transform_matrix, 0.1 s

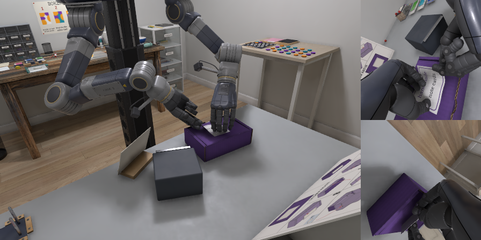R 517 -55 81, 80 39 -46, -60 52 -61, 0, tips 15 54 119, 23 49 125, 5 42 121, -10 43 56, -22 42 51. L 551 1 74, 2 -2 -100, -59 81 -3, 25, tips 15 -28 124, 21 -68 125, 4 -67 125, -12 -70 121, -28 -72 109. Base. Camera 1013 -469 473, -71 50 -50, 59 80 -5
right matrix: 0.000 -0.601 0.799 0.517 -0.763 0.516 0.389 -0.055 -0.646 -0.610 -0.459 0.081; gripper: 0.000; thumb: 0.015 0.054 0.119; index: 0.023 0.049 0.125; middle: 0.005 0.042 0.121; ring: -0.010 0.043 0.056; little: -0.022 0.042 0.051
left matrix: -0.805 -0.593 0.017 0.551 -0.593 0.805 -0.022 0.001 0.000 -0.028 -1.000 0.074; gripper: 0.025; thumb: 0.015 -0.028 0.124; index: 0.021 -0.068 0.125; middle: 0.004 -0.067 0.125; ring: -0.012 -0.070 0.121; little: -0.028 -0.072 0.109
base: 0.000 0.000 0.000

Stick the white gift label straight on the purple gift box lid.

right matrix: 0.001 -0.602 0.799 0.517 -0.761 0.517 0.391 -0.055 -0.648 -0.608 -0.458 0.082; thumb: 0.019 0.073 0.108; index: 0.019 0.034 0.118; middle: 0.005 0.035 0.116
left matrix: -0.806 -0.592 0.009 0.550 -0.592 0.806 -0.013 0.003 0.001 -0.016 -1.000 0.064; gripper: 0.014; thumb: 0.016 -0.036 0.121; index: 0.021 -0.064 0.124; middle: 0.004 -0.066 0.124; ring: -0.012 -0.064 0.121; little: -0.028 -0.066 0.109
